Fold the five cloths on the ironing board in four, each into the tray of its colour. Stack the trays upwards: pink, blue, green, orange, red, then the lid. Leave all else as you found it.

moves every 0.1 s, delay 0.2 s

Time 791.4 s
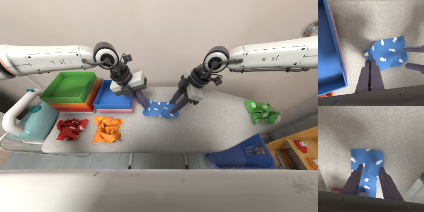C555 R516612322458591499501500400044e607527290 L487612324534594500594466500003e398537290 E500555

R489510504
R493511502e491502506
R497512500e494502504
R499512500
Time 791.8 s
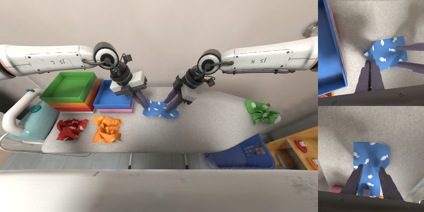C555 R511615324456590500501500400044e603529293 L487612324534594500594466500003e398537290 E500555

R500512499
R500507499
hold
hold
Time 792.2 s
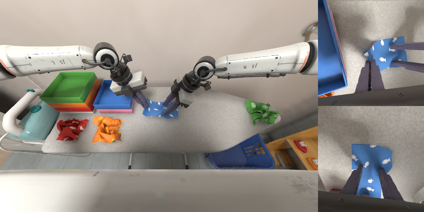C555 R510620323456590500501500400044e603531293 L487612324534594500594466500003e398537290 E500555

hold
R500501500
hold
R499502500
hold
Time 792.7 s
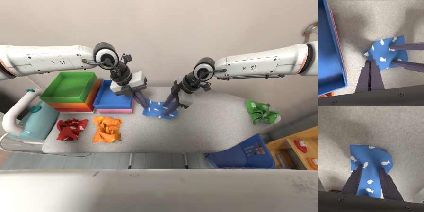C555 R510620323456590500501500400044e603531293 L487612324534594500594466500003e398537290 E500555

hold
R499502500
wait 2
R499502500500500500507
R500502499
R500502498500500500513
R499502497
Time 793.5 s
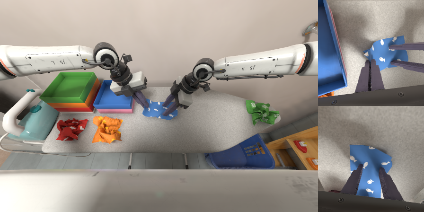C555 R510620323456590500501500400044e602531294 L487612324534594500594466500003e398537290 E500555

R500502496500500500508
R500502495
R500502495
hold
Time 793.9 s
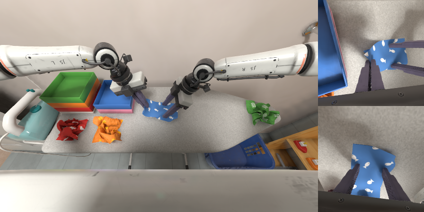C555 R510620322456590500501500400062e603531293 L487612324534594500594466500003e398537290 E500555

hold
hold
R505492499499500502497
R509484498499500503494
R510479500500500504500
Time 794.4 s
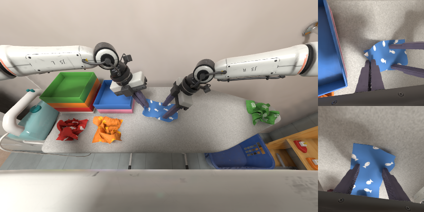C555 R510620321456590500501500400062e604531292 L487612324534594500594466500003e398537290 E500555

R510481500500500504500
R506488500500500503500
hold
hold
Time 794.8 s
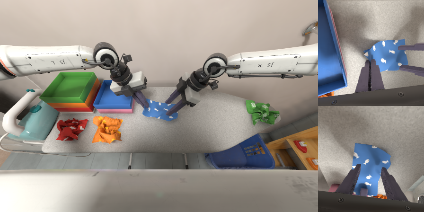C555 R514612321451587500500500400056e611530288 L487612324534594500594466500003e398537290 E500555

hold
hold
R505497501 L500491501
R509495501500501501500 L499483503500500502500
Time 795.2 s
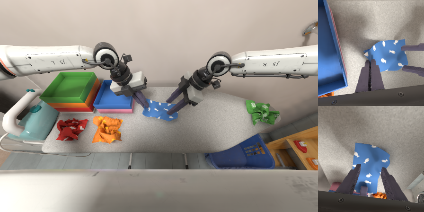C555 R514612321450587499501500400056e611530288 L487612324534594500594466500003e398537290 E500555

R511492501500501502500 L498478504500500503500
R511492502500500502500 L498477505500500503500
R509490503 L498475505499500503500
R507489504500500502500 L497474507500500503500
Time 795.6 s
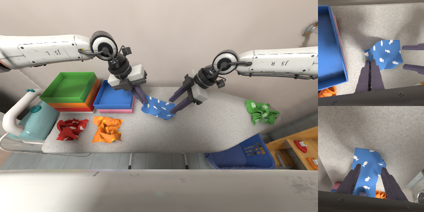C555 R519608322448586500500500400056e615530284 L487602326530595500595470500003e400532290 E500555

R506488506500500503500 L496474508500500504500
R504487509500500503497 L496474509500500505500
R503485512500500503500 L495474510500500505500
R502484514500500503500 L494475511500500505500
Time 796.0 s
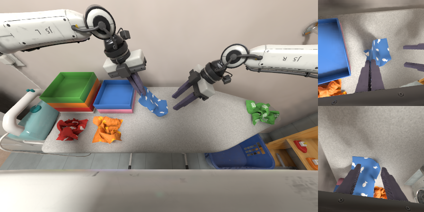C555 R521602325445583500500500400056e617531282 L485590329524597500597476500003e403526292 E500555

R501484516500500503500 L494475512500500505500e511483502
R500484517500500503500 L494477512500500505500e512484502
R497485517 L492480513500500505500e511487502
R494486517 L492482513500500504500
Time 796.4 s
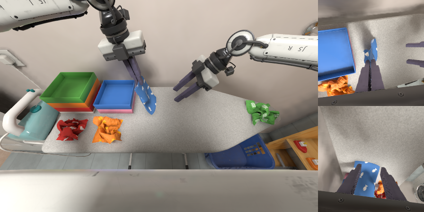C555 R522595332441581500500500400053e617531282 L482580334517599500599483501003e408520293 E500555

R491486516 L491484513500500504500
R491488515 L492487511500500504500
R495493509 L495492507
R498498503 L498498502501500501500
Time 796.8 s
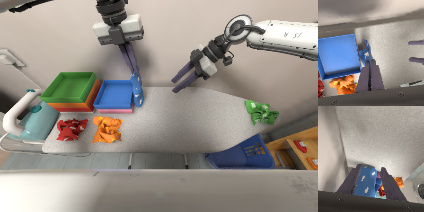C555 R518590339441581500500500400053e612529286 L479573339512599499599488501003e412516293 E500555

L500500500
L500500500
hold
hold
